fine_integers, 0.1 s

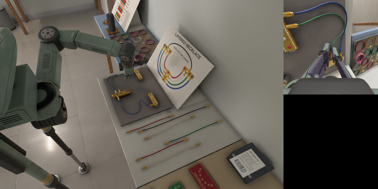R 620 250 869, 5 35 -93, 12 93 36, 7. Base. Camera 441 -496 1593, 21 61 -77, 94 -35 -2
62041,25016,86858,1982,30576,5651,706,0,0,0

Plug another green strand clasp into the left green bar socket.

63144,27102,85058,-269,30708,7047,0,0,-3,-1
